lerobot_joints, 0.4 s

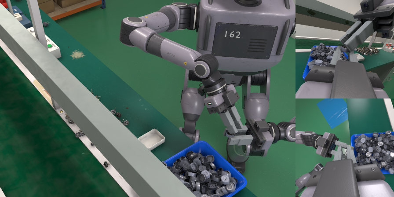R joints 107 33 -99 95 94 -47 15, 552 -50 174, 44 51 -74, 75 -66 0, 17. L joints 70 25 -88 79 -147 -23 -139, 558 -59 137, 33 -93 14, -94 -33 0, 26. Torso joints 224. Camera 1312 -235 979, -73 -8 -68, -11 99 0
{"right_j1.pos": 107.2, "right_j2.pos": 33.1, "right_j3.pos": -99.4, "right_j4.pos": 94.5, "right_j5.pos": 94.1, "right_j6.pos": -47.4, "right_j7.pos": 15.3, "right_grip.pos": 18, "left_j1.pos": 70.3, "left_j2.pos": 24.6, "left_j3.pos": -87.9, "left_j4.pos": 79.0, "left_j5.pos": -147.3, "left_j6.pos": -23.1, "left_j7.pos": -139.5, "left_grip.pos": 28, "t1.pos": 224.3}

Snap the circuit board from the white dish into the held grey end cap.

{"right_j1.pos": 106.7, "right_j2.pos": 33.0, "right_j3.pos": -99.1, "right_j4.pos": 93.3, "right_j5.pos": 94.8, "right_j6.pos": -47.7, "right_j7.pos": 13.8, "right_grip.pos": 18, "left_j1.pos": 70.1, "left_j2.pos": 24.7, "left_j3.pos": -88.0, "left_j4.pos": 78.9, "left_j5.pos": -147.4, "left_j6.pos": -23.1, "left_j7.pos": -139.5, "left_grip.pos": 1, "t1.pos": 224.3}
